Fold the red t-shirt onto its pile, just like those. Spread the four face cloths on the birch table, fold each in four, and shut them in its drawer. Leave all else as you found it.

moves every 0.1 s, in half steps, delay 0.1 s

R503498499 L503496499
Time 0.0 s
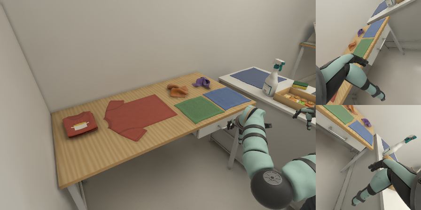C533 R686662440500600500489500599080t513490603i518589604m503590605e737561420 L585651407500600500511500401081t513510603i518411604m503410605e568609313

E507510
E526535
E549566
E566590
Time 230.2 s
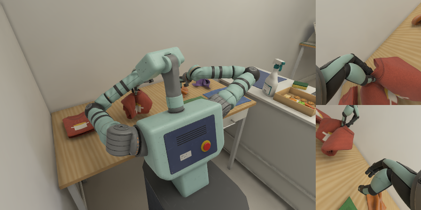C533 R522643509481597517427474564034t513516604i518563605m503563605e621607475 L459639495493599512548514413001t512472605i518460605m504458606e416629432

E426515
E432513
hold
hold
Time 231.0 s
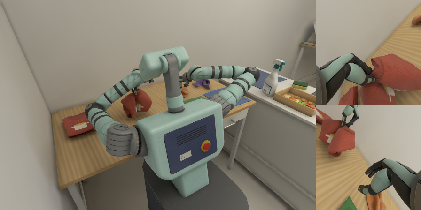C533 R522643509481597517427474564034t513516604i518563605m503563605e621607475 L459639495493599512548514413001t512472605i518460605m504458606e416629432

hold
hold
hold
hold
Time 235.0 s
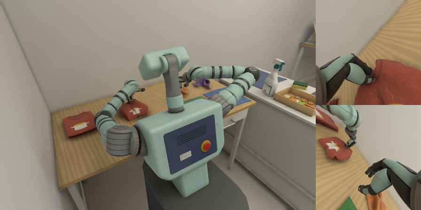C533 R522643509481597517427474564034t513516604i518563605m503563605e621607475 L444672522498600503549504413001t512472605i518460605m504458606e424644433

L488520518497500498500
L488516516
L490512513499500497500
L494506506
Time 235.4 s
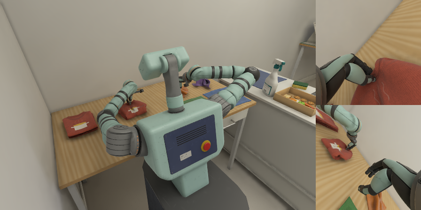C533 R522643509481597517427474564034t513516604i518563605m503563605e621607475 L441677527499600501549501413001t512472605i518460605m504458606e428643435

L498500499500500500500
hold
hold
hold
L499494497t505466483i497521488m500511494
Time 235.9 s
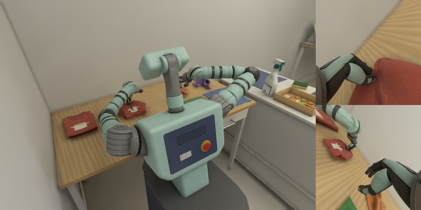C533 R522643509481597517427474564034t513516604i518563605m503563605e621607475 L441678528500600500549500413001t512472605i518460605m504458606e429643436

L499492497t503481492i499507496m499500497
L500490496t501501498i500488500m499489499
L500490496t501510500i500480500m499484500
L499492497t501513500i499480499m500484500
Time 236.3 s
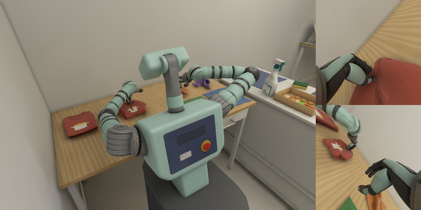C533 R522643509481597517427474564034t513516604i518563605m503563605e621607475 L441677528500600500549500413006t512471604i518454605m503452605e429643436

Lt500512500
Lt500505500i500495500m500495500
Lt500501500i500500501m500499500
hold
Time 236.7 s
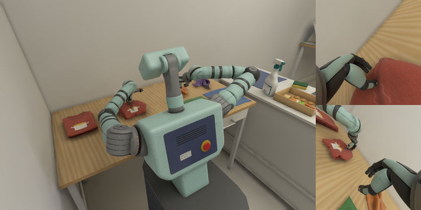C533 R522643509481597517427474564034t513516604i518563605m503563605e621607475 L441677528500600500549500413033t513483604i518438605m503439605e429642436

Lt500499500
Li500501500
hold
L500492496t500503500i500498500m500497500
L498476495503500502500
L498456492507500504500m500498500
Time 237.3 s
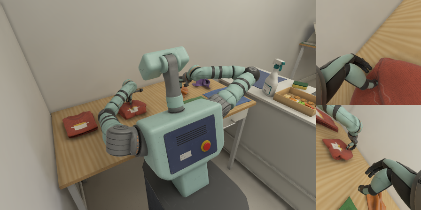C533 R522643509481597517427474564034t513516604i518563605m503563605e621607475 L441677528500600500549500413031t513483604i518439605m503439605e429642436

L495446488510500506500t500501500
L493446484510500506500i500499500
L487452479509502505500
L481458473509504505500
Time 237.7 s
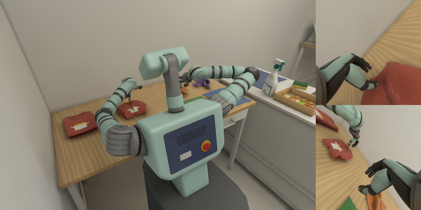C533 R522643509481597517427474563034t513516604i518563605m503563605e621607475 L440666526496600507549508413036t513485604i518437606m503436605e425640435

L472464464509508505500
L464468454507512504500
L456470448508514502500e441500451
L450474442506516501500
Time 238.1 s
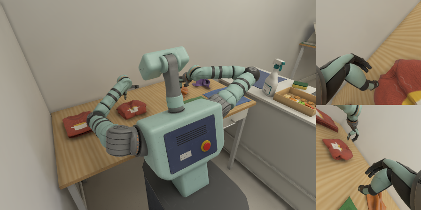C533 R522643509480597517427474563034t513516604i518563605m503563605e621607475 L434659519493599514543516411036t513485604i518436606m503436605e415641428

L447480438503518502500
L447486438503518502500
L452492443502518501500
L458494451500516500500
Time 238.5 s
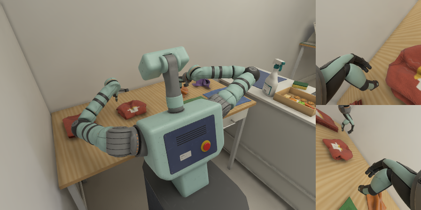C533 R522643509480597517427474563034t513516604i518563605m503563605e621607475 L423654506493598520531521407036t513485604i518436606m503436605e402642413

L474496472
L491498491
hold
hold
